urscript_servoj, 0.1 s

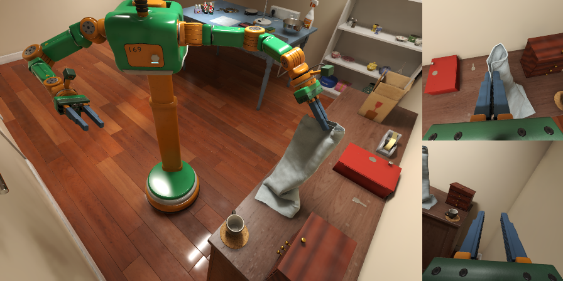R joints 35 67 -50 117 -20 2 -113, 463 -91 1146, 70 71 -5, 67 -65 35, 30. L joints 110 84 -107 66 68 -47 -150, 438 593 1127, 60 49 -63, 64 -77 0, 3. Torso joints 892. Camera 908 200 1554, -69 6 -72, 4 100 5
servoj([0.6085, 1.1706, -0.8762, 2.0419, -0.3517, 0.0322, -1.9739]) # right
rq_move(158) # right
servoj([1.9269, 1.4616, -1.8680, 1.1581, 1.1861, -0.8286, -2.6142]) # left
rq_move(247) # left
set_torso([0.892])

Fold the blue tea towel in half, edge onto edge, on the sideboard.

servoj([0.6084, 1.1700, -0.8760, 2.0409, -0.3517, 0.0322, -1.9740]) # right
servoj([1.8705, 1.5091, -1.8911, 1.1693, 1.1623, -0.7514, -2.5654]) # left
rq_move(255) # left
